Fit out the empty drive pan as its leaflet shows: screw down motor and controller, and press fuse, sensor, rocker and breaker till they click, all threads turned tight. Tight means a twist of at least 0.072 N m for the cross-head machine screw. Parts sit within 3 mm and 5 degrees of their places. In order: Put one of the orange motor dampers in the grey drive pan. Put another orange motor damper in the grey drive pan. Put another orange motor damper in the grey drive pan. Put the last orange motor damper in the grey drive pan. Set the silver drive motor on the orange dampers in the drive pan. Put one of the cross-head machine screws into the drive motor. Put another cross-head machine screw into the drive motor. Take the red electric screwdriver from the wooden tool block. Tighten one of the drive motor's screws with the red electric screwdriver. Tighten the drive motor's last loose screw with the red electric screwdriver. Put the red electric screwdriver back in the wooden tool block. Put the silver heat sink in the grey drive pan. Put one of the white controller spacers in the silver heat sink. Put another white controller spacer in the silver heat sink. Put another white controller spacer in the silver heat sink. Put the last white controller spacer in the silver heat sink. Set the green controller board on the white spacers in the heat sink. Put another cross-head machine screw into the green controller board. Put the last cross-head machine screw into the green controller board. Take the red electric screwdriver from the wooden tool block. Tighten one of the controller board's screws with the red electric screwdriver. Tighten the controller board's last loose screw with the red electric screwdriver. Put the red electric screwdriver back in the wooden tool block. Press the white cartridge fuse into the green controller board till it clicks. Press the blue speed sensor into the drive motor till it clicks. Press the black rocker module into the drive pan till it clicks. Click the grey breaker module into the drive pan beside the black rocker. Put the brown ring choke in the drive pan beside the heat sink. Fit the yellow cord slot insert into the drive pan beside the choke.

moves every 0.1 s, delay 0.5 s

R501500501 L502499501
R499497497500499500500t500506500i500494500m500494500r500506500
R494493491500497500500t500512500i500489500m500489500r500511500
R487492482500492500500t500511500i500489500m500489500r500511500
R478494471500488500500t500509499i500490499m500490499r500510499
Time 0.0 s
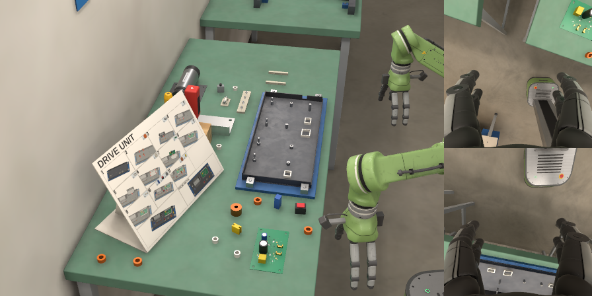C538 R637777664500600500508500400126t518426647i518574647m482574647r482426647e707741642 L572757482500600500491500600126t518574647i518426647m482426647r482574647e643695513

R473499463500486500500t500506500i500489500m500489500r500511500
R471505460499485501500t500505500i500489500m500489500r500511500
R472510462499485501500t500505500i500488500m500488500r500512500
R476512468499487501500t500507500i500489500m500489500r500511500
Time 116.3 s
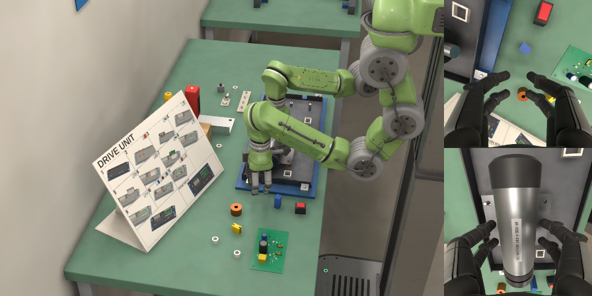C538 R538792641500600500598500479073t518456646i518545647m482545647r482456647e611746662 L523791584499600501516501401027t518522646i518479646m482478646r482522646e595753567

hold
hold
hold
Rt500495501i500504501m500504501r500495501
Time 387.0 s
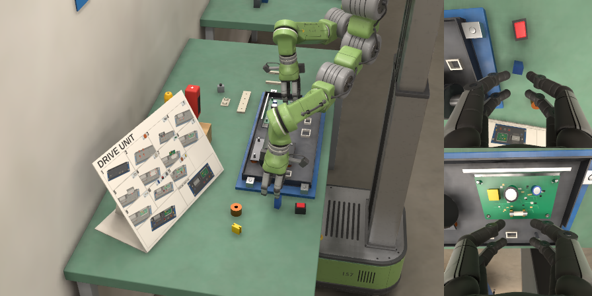C538 R558787697513599497519501598041t519472647i518529647m482529646r482471646e604742752 L534794584493600501473500404026t519521647i518479647m482479646r482521647e584738645

hold
L501499501500500500500
hold
hold
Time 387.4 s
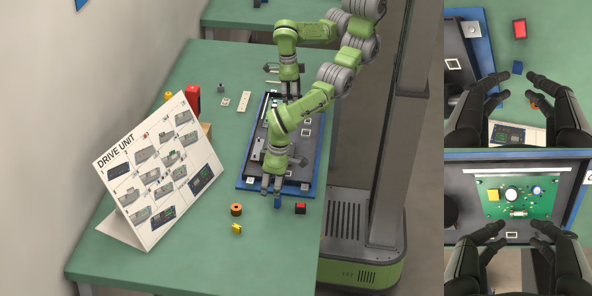C538 R558787697514599497519501598041t519472647i518529647m482529646r482471646e604742752 L534794584494600501473500404026t519521647i518479647m482479646r482521647e583738645

L502501501500503500500
L502503502500506500500
L502505502500509500500
L503508503499511500500
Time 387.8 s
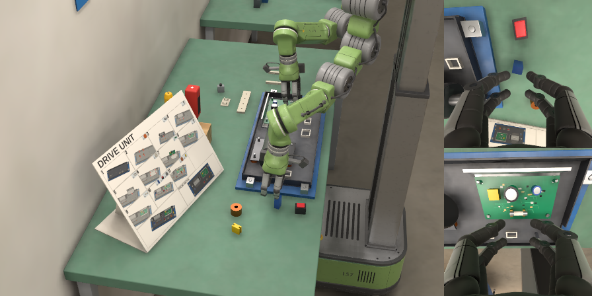C538 R558787697514599497519501598041t519472647i518529647m482529646r482471646e604742752 L534794584493600502473500404026t519521647i518479647m482479646r482521647e583738645

L503514502499509501500
L502520502500505501500
L501517501
L501511500
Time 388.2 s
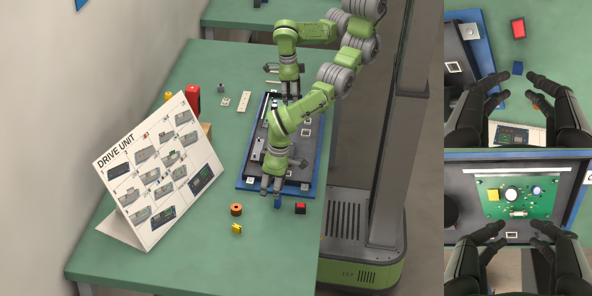C538 R558787697514599497519501598041t519472647i518529647m482529646r482471646e604742752 L534796584494600503463500407026t519521647i518479647m482479646r482521647e583738645

L501505501
hold
hold
hold
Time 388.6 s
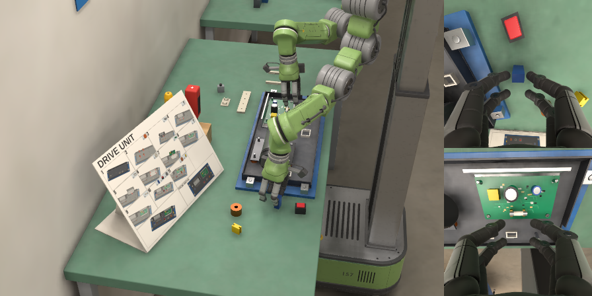C538 R558787697514599497519501598041t519472647i518529647m482529646r482471646e604742752 L534804585493600503457500410026t519521647i518479647m482479646r482521647e584741645

Lt500497500i500503500m500502500r500497500
Lt500495500i500505500m500504500r500495500
Lt500495500i500505500r500495500
Lt500495500i500505500m500504500r500495500
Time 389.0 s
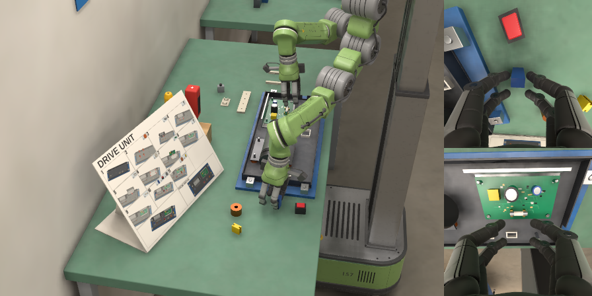C538 R558787697514599497519501598041t519472647i518529647m482529646r482471646e604742752 L534805585493600503457500410026t519521647i518479647m482479646r482521647e584741646

Lt499500500i500501500m500504501r500495500
Lm500504501r500495500
Lt500500499m500505500r500495500
Lm500506500r500495500
Lm500506500r500494500
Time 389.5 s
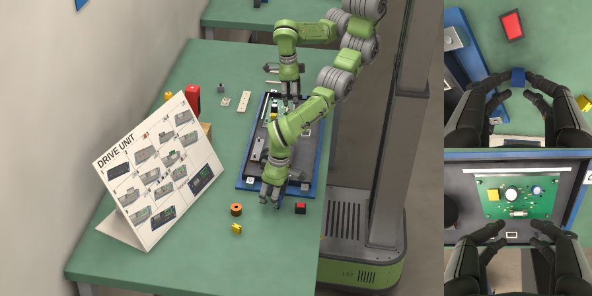C538 R558787697514599497519501598041t519472647i518529647m482529646r482471646e604742752 L534805585493600503457500410018t519517647i518483647m482482646r482516647e584741646

Lm500506500r500494500
Lt500500501m500506499
Lt500488495i500520491m500518490r500483490
Lt500474487i500537479m500534476r500467476
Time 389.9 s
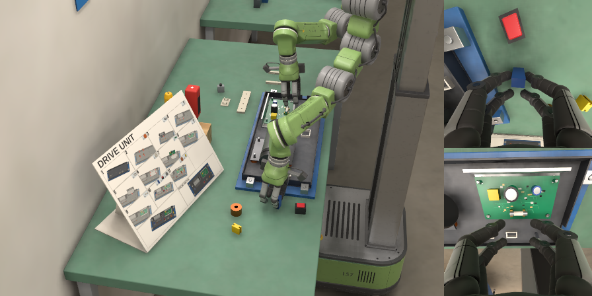C538 R558787697514599497519501598041t519472647i518529647m482529646r482471646e604742752 L534805585493600503457500410018t518517646i518483647m482488647r482510647e584741646

Lt500465478i500547466m500543462r500457461
Li500545467m500542464r500458463
Li500545467r500458464
Lt500467480i500546467m500542465
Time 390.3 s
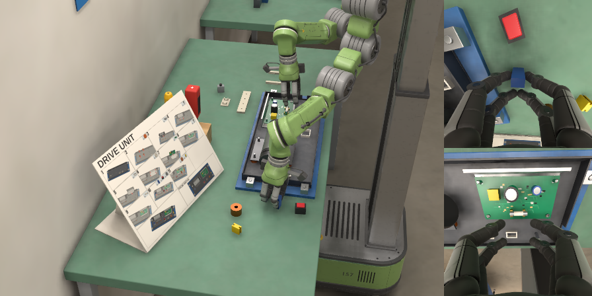C538 R558787697514599497519501598041t519472647i518529647m482529646r482471646e604742752 L534805585493600503457500410018t518517647i518483647m482493647r482506647e584741646

hold
hold
L501493501
L501485501
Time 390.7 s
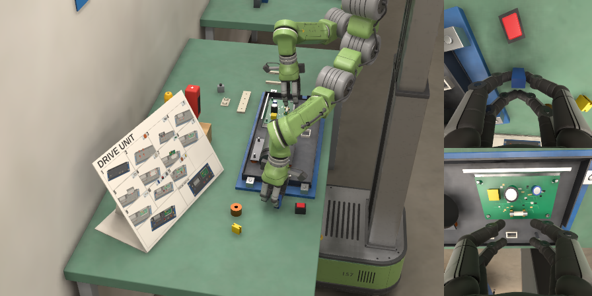C538 R558787697514599497519501598041t519472647i518529647m482529646r482471646e604742752 L534805585493600503457500410013t518514645i518486646m482495645r482504645e584741646

L501477500
L502472502500497500500
L506475506500486501500
L509483511500473502500
L510489513500467502500
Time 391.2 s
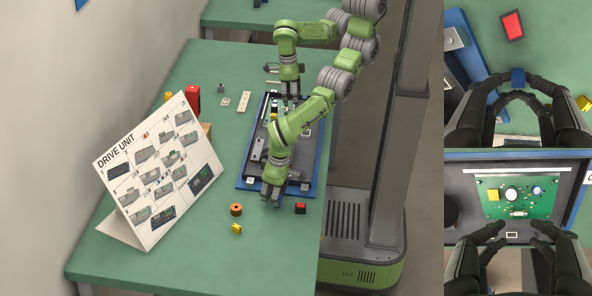C538 R558787697514599497519501598041t519472647i518529647m482529646r482471646e604742752 L534803585493600503457500410013t518514645i518486646m482495645r482504645e584740646

L511493513500466502500
L510497512500466502500
Re500501499 L509498512500466501500e509505515
L509498511500466501500
